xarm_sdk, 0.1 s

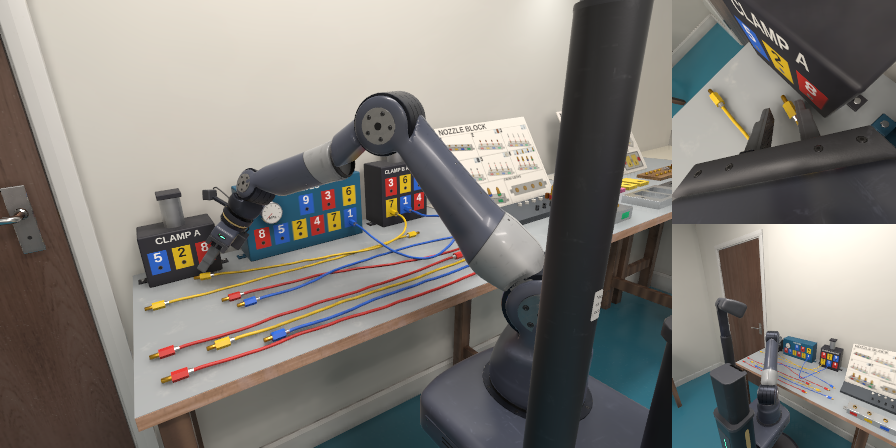R 611 421 46, 32 56 -77, 86 -50 0, 32. Base. Camera -254 509 398, 85 -42 -33, -47 -88 -7
arm.set_servo_cartesian([610.6, 421.1, 46.0, -179.7, -39.9, 59.7])
arm.set_gripper_position(244)
base.move(0.0, 0.0, 0.0)

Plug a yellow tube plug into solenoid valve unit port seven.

arm.set_servo_cartesian([617.6, 420.2, 27.7, -179.8, -39.9, 59.9])
base.move(0.1, 0.0, 0.0)
